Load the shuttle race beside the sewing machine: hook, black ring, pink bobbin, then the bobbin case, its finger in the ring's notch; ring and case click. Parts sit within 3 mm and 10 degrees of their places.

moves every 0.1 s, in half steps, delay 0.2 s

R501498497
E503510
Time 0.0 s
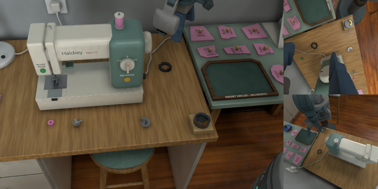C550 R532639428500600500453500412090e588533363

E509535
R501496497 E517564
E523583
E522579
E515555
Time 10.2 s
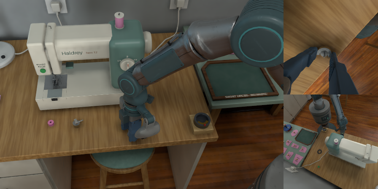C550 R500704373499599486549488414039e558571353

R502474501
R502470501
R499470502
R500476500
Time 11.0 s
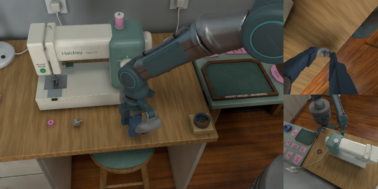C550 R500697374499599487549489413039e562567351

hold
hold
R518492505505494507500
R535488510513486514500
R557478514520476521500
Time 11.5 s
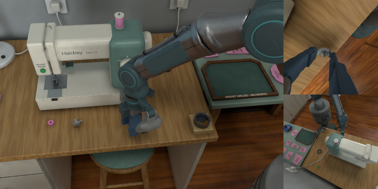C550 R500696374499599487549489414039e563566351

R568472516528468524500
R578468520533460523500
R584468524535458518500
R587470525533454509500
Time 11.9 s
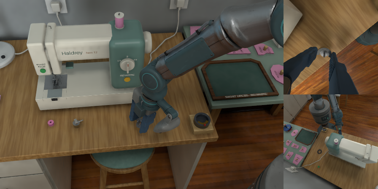C550 R510693377487599499562508422039e572557348

R589472525530452503500
R589476523525448494500
R592478521518448484500
R595482521512450474500
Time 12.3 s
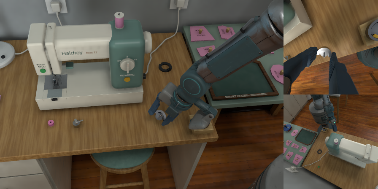C550 R530687382474595516584530455039e591545342

R598488521505452468500
R599496521498456461500
R598502518491462457500
R592506517485468459500
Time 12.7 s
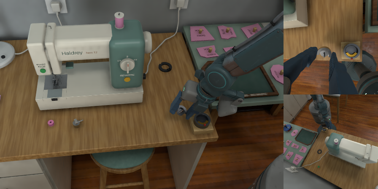C550 R549684387485598515598517490039e599542342

R580510513482472464500
R556518507485482475500
R530524503494492485500
hold
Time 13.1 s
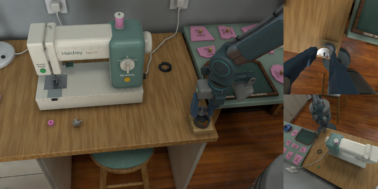C550 R565685390506600505599494511039e599544347

R502504498
R500498498500500500500
hold
hold
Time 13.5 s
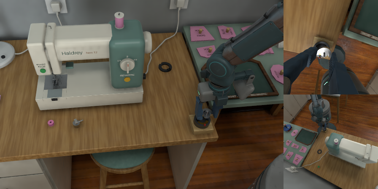C550 R568689390512599502598488515039e596546350

hold
R494506497
R486516496498500498500
R488520496
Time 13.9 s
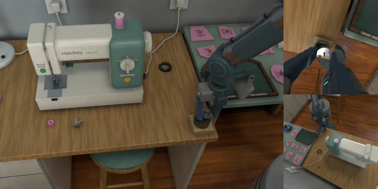C550 R568689390512599502598488515039e596546351

R496516497
R502506498
R502500498
hold
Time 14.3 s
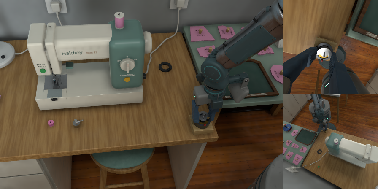C550 R566693390514599501598486515039e592548353

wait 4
R498502498
R498508498500502500500
R498508498
R500504498
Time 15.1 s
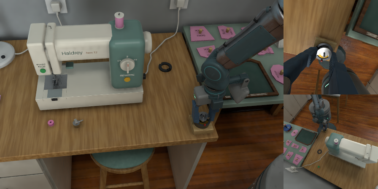C550 R566694390513599501598487515039e591549354

hold
hold
R502498498
R502498498500500500514
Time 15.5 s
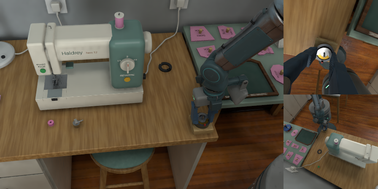C550 R566695390513599501598487514039e591549354

R504498499500500500512
R502498498
hold
R500498498
R502490498
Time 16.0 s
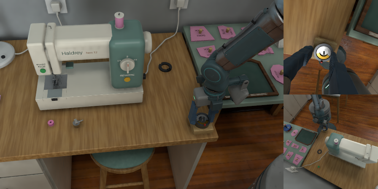C550 R566695390513599501598487514051e591549354

R502480498500500500505
R504468499
R504462499
R502464498
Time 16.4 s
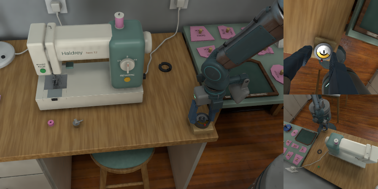C550 R567692390513599501598487514056e592549353

R500472498
R500484498
R500492498
hold
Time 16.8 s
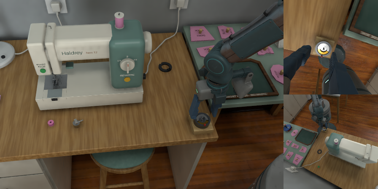C550 R567686390513599501598487514056e597545349

hold
R500496514507514507500
R497494534512530514500
R494492554518550522500
R491490570519564527500
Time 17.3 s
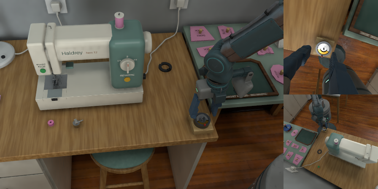C550 R566686392510599503599489508056e598545349

R489488575520572531500
R487488578516576531500
R488488576512578530500
R487490576508580529500
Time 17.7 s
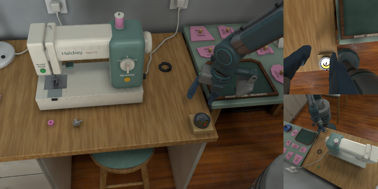C550 R565684404497599512595507469056e601545351

R487492574505580528500
R485494571501580527505
R485494566498580526500
R485494565494580527500
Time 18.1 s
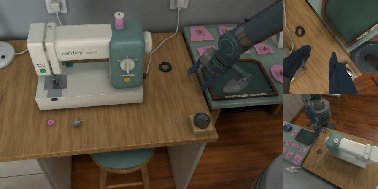C550 R561683422486596524553528420056e602547357

R487494563492580527500
R484496562491580525507
R482498561490580523500
R478502558488580523500
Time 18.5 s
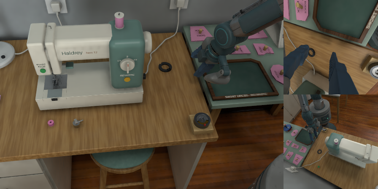C550 R558682435484595528495527404066e600551364

R476504557485580524500
R470504555486580523500
R465508551482580520500
R458510546480580520500
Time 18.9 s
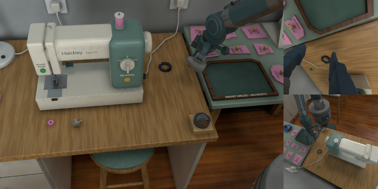C550 R554683447484595527446515417068e597555370

R452514543478580516500
R444518541476578513500
R433524535473578508500
R426530531472578505500
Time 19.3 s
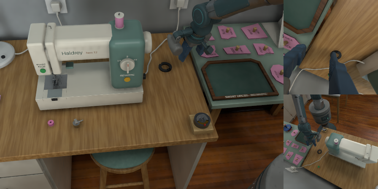C550 R544686458487597521406495467068e590567381

R425532526474574501500
R433530523478564499500
R456530516486542498500
R479528506494520500500
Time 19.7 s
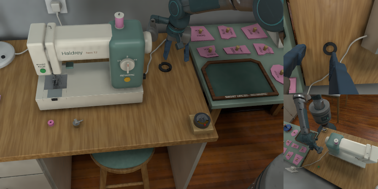C550 R529693465493600506403492522068e579587391

R496516501
hold
hold
hold
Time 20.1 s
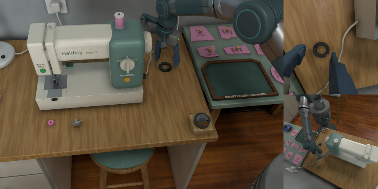C550 R524698467494600502407494536068e576593394

hold
R503516497
R505532496
R504538494
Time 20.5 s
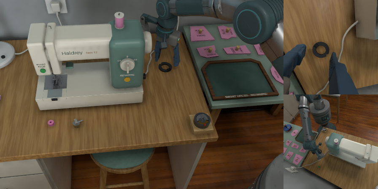C550 R524698467494600502407493535068e576593394

R501528497
R500516496
hold
hold
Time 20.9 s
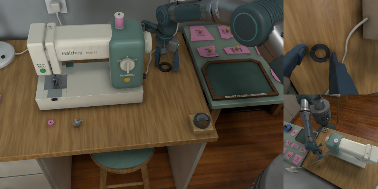C550 R525706467494600502407494535068e576596395

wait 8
R499496498500502500480
hold
hold
hold
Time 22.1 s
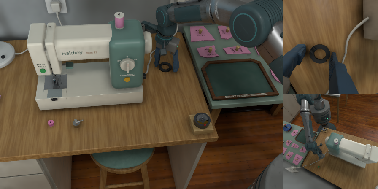C550 R524706467494600502407494536062e575597395

hold
hold
R501494497500500500492
R501490497
R501482497
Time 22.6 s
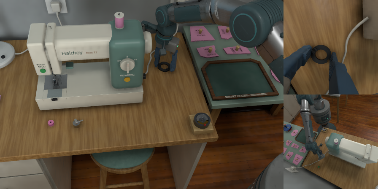C550 R524706467494600502407494536055e575597395

R501474497
R501468497
R501468497
R501474497
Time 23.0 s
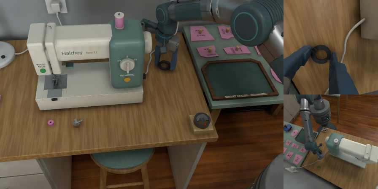C550 R524702467494600502407494536055e576594394

R501480497
R501488497
hold
hold
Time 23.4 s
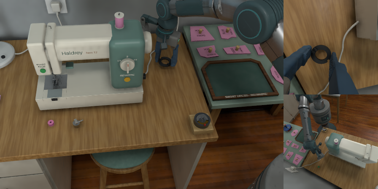C550 R524698467494600502407494536055e577593393

hold
R514488497512490504500
R529478493523478508500
R546466479531462510500
R551464463535450506500
